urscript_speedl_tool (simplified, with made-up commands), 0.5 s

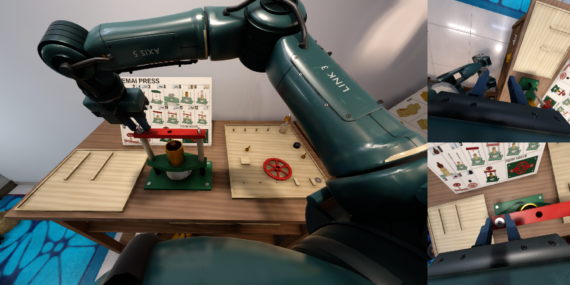R -212 236 331, 0 93 38, 100 0 -1, 27. L -368 165 78, 0 100 0, 0 0 100, 42. Base. Head -24 42. Camera 465, 0 67 74, 100 0 0

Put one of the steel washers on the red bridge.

right: speedl(in_tool([0.003, 0.000, -0.008, 0.00, 0.00, 0.00]), a=5)
right: rq_move(200)
left: speedl(in_tool([0.000, 0.000, 0.000, 0.00, 0.00, 0.00]), a=5)
left: rq_move(158)
set_base([0.000, 0.000, 0.000])
set_head([0.00, 0.00])
